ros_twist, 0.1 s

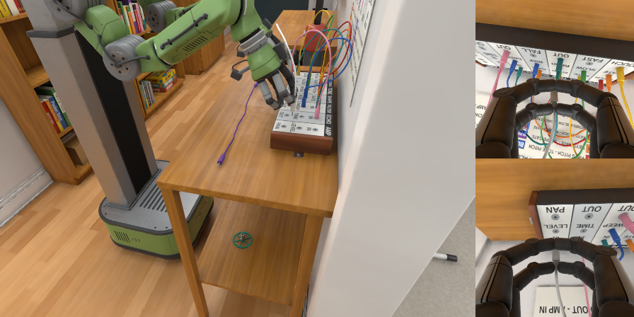R 623 -185 871, 53 -1 -85, 0 100 -1, 0, tips 19 -4 131, 18 5 131, -18 11 130, -18 -8 130. L 577 59 884, 75 -13 -64, 3 99 -16, 0, tips 18 5 131, 18 -4 132, -18 -9 130, -18 9 130. Base. Camera 687 -801 1183, -25 75 -61, 96 28 -4

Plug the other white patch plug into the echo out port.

right_twist: {linear: {x: 0.129, y: 0.002, z: -0.020}, angular: {x: 0.00, y: 0.00, z: 0.00}}
right_gripper: {position: 0.000}
right_thumb: {thumb_x: 0.000, thumb_y: 0.000, thumb_z: 0.000}
right_index: {index_x: 0.000, index_y: 0.000, index_z: 0.000}
right_middle: {middle_x: 0.000, middle_y: 0.000, middle_z: 0.000}
right_ring: {ring_x: 0.000, ring_y: 0.000, ring_z: 0.000}
left_twist: {linear: {x: 0.003, y: 0.005, z: 0.004}, angular: {x: 0.00, y: 0.00, z: 0.00}}
left_gripper: {position: 0.000}
left_thumb: {thumb_x: 0.000, thumb_y: 0.000, thumb_z: 0.000}
left_index: {index_x: 0.000, index_y: 0.000, index_z: 0.000}
left_middle: {middle_x: 0.000, middle_y: 0.000, middle_z: 0.000}
left_ring: {ring_x: 0.000, ring_y: 0.000, ring_z: 0.000}
cmd_vel: {linear: {x: 0.000, y: 0.000}, angular: {z: 0.00}}
